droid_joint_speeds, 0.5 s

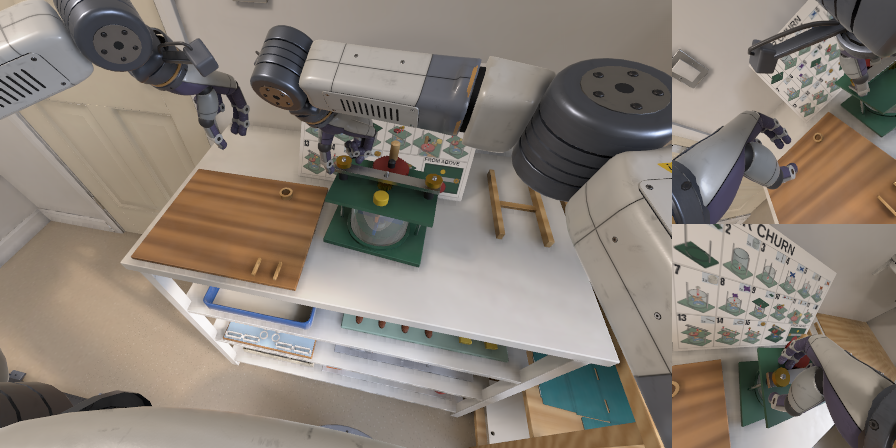R joints 99 -8 -93 72 68 -107 117, 565 94 176, 0 0 -100, 74 -67 0, 46, tips 14 17 124, 24 78 125, 6 77 126, -9 39 65, -21 38 58. L joints 103 71 -86 116 80 -71 35, 526 291 231, 0 0 -100, -98 21 0, 30, tips 15 -24 124, 24 -69 125, 6 -70 126, -10 -40 66, -21 -39 59. Torso joints 645. Base. Head 12 51. Camera 125 16 531, 62 13 -77, 21 -98 0

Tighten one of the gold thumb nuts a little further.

[0.02, 0.24, 0.00, 0.36, -0.12, 0.35, -0.50, 0.52, 0.000, 0.000, 0.000, 0.000, 0.000, 0.000, 0.000, 0.000, 0.000, -0.001, 0.002, 0.000, 0.000, 0.002, 0.001, 0.00, 0.00, 0.00, 0.00, 0.00, 0.00, 0.00, 0.68, 0.000, 0.000, 0.000, 0.000, 0.000, 0.000, 0.000, 0.000, 0.000, 0.000, 0.000, 0.000, 0.000, 0.000, 0.000, 0.000, 0.000, 0.000, 0.000, 0.00, 0.00]
